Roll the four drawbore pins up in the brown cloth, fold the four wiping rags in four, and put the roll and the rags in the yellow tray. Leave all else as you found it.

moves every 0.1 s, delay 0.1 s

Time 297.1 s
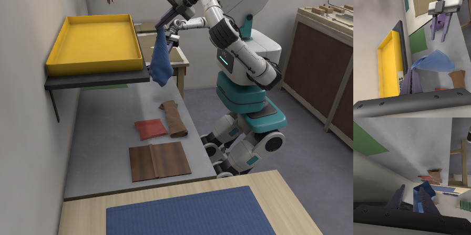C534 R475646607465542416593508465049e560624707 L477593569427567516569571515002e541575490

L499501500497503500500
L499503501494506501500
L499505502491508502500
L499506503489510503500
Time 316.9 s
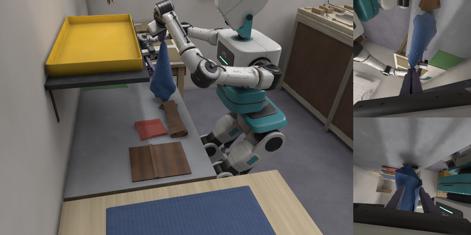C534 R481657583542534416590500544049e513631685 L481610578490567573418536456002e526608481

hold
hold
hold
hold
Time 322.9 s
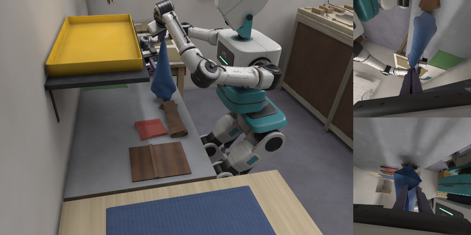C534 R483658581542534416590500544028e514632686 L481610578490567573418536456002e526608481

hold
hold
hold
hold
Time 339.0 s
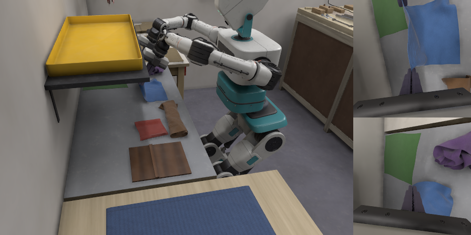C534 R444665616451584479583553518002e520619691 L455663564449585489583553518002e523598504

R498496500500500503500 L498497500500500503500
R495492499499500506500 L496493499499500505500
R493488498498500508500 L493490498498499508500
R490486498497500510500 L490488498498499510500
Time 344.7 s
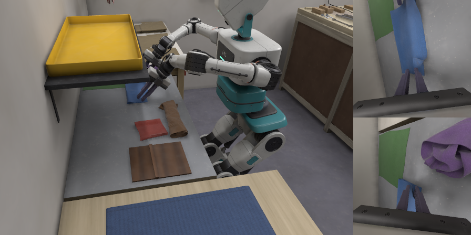C534 R445685620440577477575564516017e528627697 L453686566436577493575564516019e520608504

R514498503501500497504 L515499503501500497500
R517498503501500497500 L520498504501500497500
R516497503501499497500 L521497504501499496504e502492500
R511495502503498497500 L520493503502498495500
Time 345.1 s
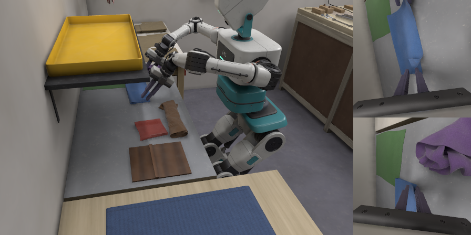C534 R450685621443579477577561517021e531626698 L459685567439579494577561517020e520607503

R504492500505495498505 L518488501504497494500
R500487496506493498500 L518481494505495492500
R499483494507492498500 L519474489505494492505
R498482493507492499500 L519470485505494492500
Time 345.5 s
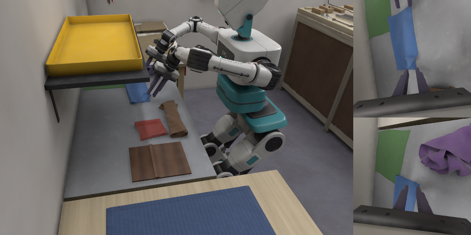C534 R453680621448583479578556528026e530625698 L468678566448585496582551525029e522603500

R497484492508491499506e486490491 L520472482506494492500
R495489491508490500500 L520478481505494492500
R495495491509488500505 L520485481504494492500
R495500491509486501500 L520489481503494493500e511493480
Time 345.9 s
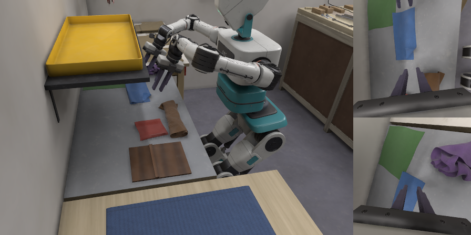C534 R451674617451585481574552543032e524622694 L476668559457590499584541535029e526598489

R495500490510485502505 L521491478503493493503e512493479
R495500490510485503500 L521492477503493493500
R494500489510484503505 L521493475503494493500
R493501489510484502500 L522494474502494493500
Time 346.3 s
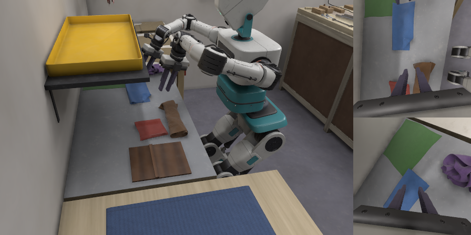C534 R449674613452586483560546566042e518620690 L485664550466594500584530545029e532596479

R492501487510484502505 L523493473502494494500
R492501487509484502500 L523494471502494494500
R492501487509484502505 L523494469502494493500e522501473
R491501486510484503500 L523495467503493493500e525501473
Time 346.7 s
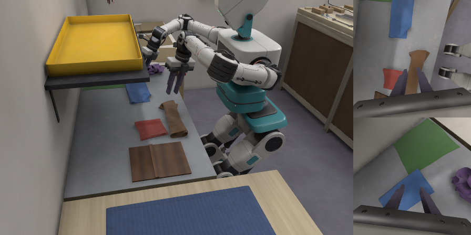C534 R446674608454587485540536584052e512619684 L495661538475597501582520554032e539597467

R490501485510484503505 L524495466503493493500
R489502484510485502500 L525496464502494493503
R489503484510485502505 L525496464502494494500
R489503484510484503500 L525497462502494494500
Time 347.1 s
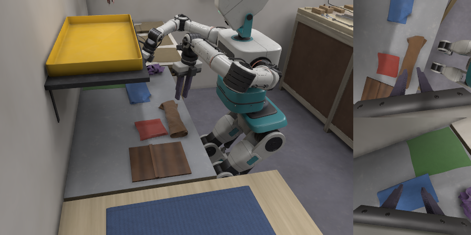C534 R441675601454588487517523596062e506617677 L506658523484599504578510562032e551599455

R488503484509484503505 L525498460502494493500
R487503483509484502500e488494479 L526498458502494493500
R488503482509485502503 L525499459502494493500
R490502485508488502500 L520499467502495495500e532511486
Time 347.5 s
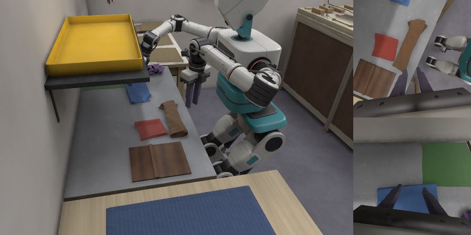C534 R436677594455588489492509599072e501616669 L517657506493600507572500570032e567605443

R493502490505492502500 L514500477501497496500e522506492
R496501496502496501500 L507500488
L502500496
R500500500500500500500
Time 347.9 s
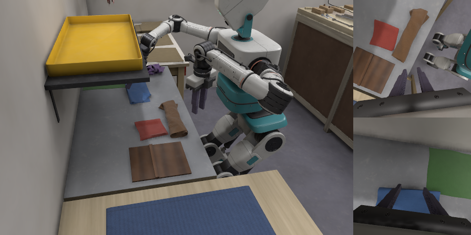C534 R433677589454588490479500598075e498615663 L524657495498600509568495573035e578609439

hold
hold
hold
R502502498499503499490
R505503496497507498472
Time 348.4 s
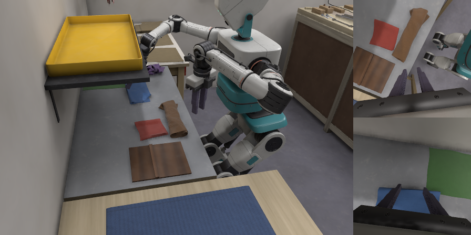C534 R433677589454588490479500598075e498615663 L524657495498600509568495573035e578608439

R507505495495511497500
R509506493494513496466
R510507492494514496500
R510506493494515496482
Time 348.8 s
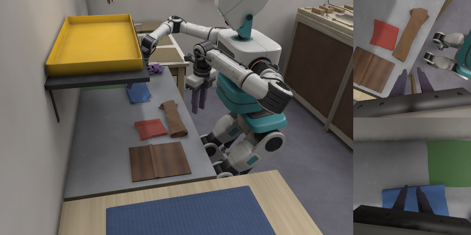C534 R436679587457590491494507600029e497616661 L524657495498600508568495573035e578608439

R511506493494515496500
R511506492494514496495
R511507492494514495500
R511507493494514495500
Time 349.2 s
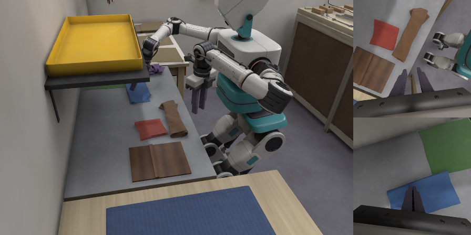C534 R441682583461592492520517597002e496617659 L524657495498600508568495573035e578608439

R511507493495514495500
R512508493496514495500
R512507494496514495500
R512504493496513496500
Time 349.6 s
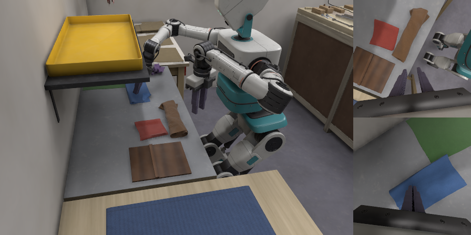C534 R446685581465594493539521590002e494619656 L524657495498600508568495573035e578608439

R513501492497508496500
R514499491500502496500
R514497491501500496500
R514496490501500496500
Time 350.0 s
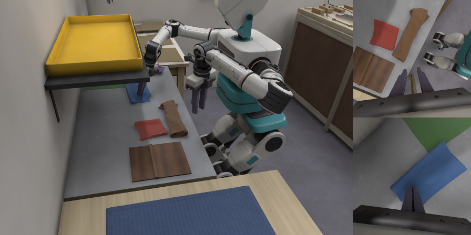C534 R452686577471596494551521584002e494619653 L524657495498600508568495573035e578608439

R514497491501500496500
R513498491500500496500
R513501492501500496500
R513504492501500495500
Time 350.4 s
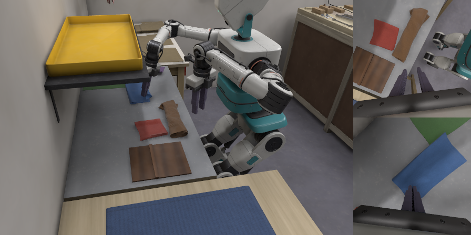C534 R458685573477597495552517583002e493618649 L524657495498600508568495573035e578608439

R512506493501499494500
R510506495501499495500
R507505497501500497500
R505505498
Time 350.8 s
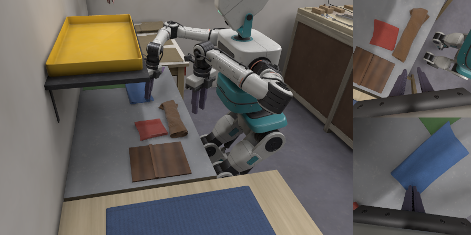C534 R463687570484599497553511584002e492619646 L524657495498600508568495573035e578608439

R502504499
R501503500
hold
hold
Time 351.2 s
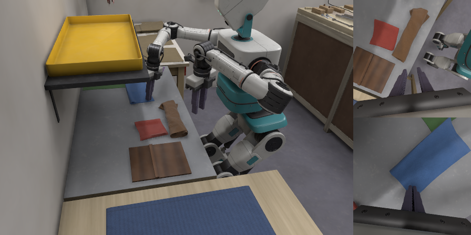C534 R464688570485599497553511584002e491620645 L524657495498600509568495573035e578608439

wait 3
R498500499
R496500499
R495500498
R493500498
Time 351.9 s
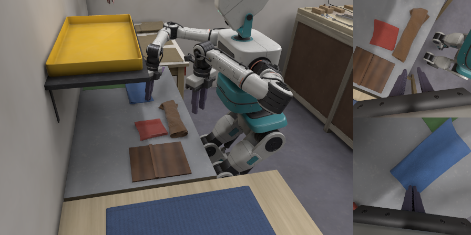C534 R463689570485599497553511584002e491620645 L524657495498600509568495573035e578608439

R493500498
R494500498
R495500498
R495500499
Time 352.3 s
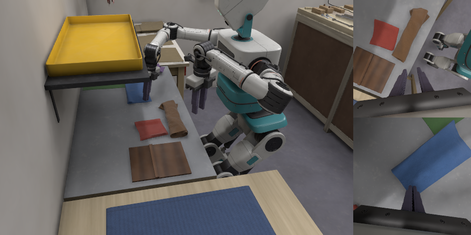C534 R460688569485599497553511584002e491620643 L524657495498600508568495573035e578608439

hold
hold
hold
R499495501
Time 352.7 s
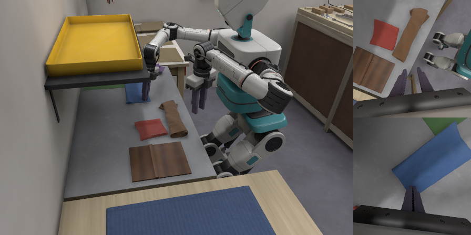C534 R459688569485599497553511584002e491620643 L524657495498600509568495573035e578608439

R499490503500499500505
R499488507500496501500
R498490510501493501508
R496492512502489502500e503492510
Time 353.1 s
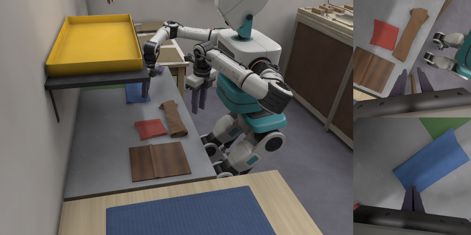C534 R459685571484599497549511586002e491619644 L524657495498600509568495573035e578608439

R496495513503485503509
R497497514503484503500
R497497516503484502505
R496497517503483502500
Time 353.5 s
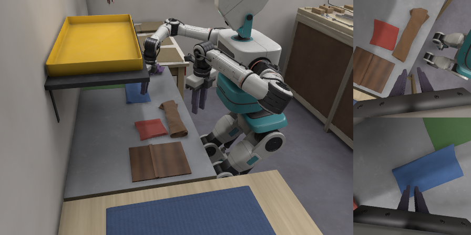C534 R457682577481598497529509595019e493616650 L524657495498600509568495573035e578608439

R496498517503483503504
R496499517503484503500
R496500518504485503504
R495502520503485503500
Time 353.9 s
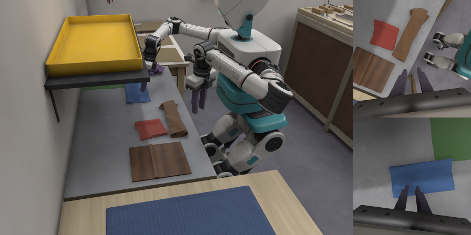C534 R455682584478597496504505600028e495616657 L524657495498600509568495573035e578608439

R495505520503486502500
R496509518503487502500
R497511513502488502500
R498510507501493501500
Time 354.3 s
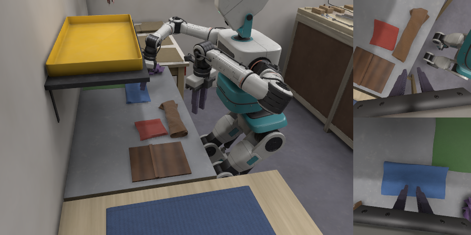C534 R453684592475597495482501598028e498618665 L524657495498600509568495573035e578608439

R499509502501498500503
R500508500
R500505500
R500502500
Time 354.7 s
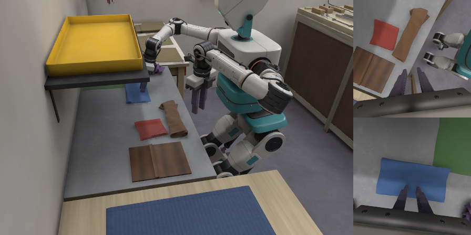C534 R453688593475597495478500598030e499620666 L524657495498600509568495573035e578608439

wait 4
R500501500500500500490
R500501500500500500490
R500501500500500500490
hold
R500501500500500500503
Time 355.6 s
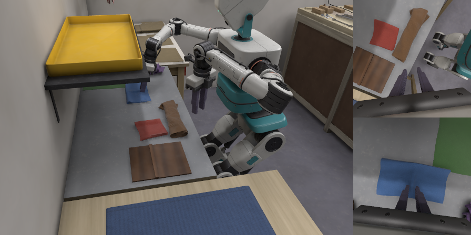C534 R453688593475597495479500598021e499620666 L524657495498600509568495573035e578608439

hold
R500501500500500500496
hold
hold
hold
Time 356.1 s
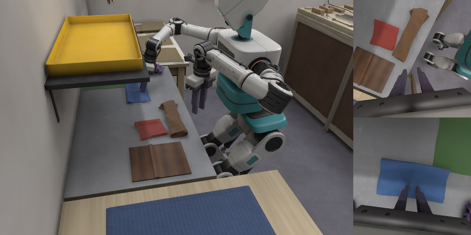C534 R453688593475597495478500598024e499620666 L524657495498600509568495573035e578608439

hold
hold
R500501500500500500492
hold
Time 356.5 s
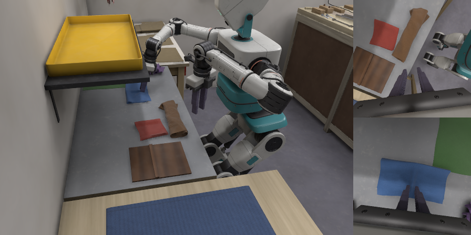C534 R453688593475597495478500598017e499620666 L524657495498600509568495573035e578608439

hold
hold
R500501500500500500496
R500501500500500500504
hold
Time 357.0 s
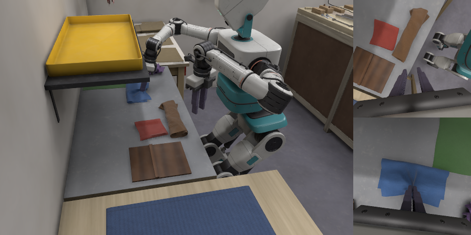C534 R453688593474597495478500598004e499620666 L524657495498600509568495573035e578608439

hold
R500501501500500500495
hold
R500501500
hold
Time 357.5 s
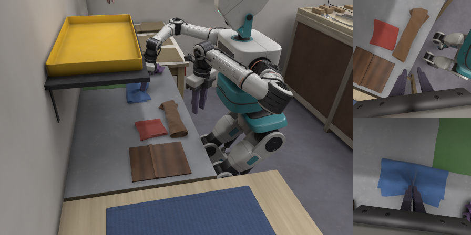C534 R453688593474596495478500598005e499620667 L524657495498600509568495573035e578608439

hold
hold
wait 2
R500497500
R500493500
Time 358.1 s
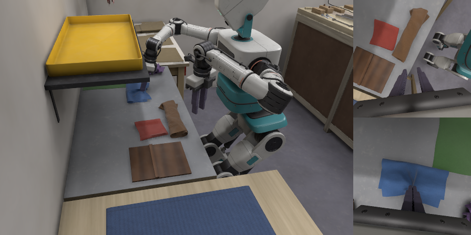C534 R453688593474596495478500598002e499620666 L524657495498600509568495573035e578608439

R499493499
R498496499
R495499499
R492500499
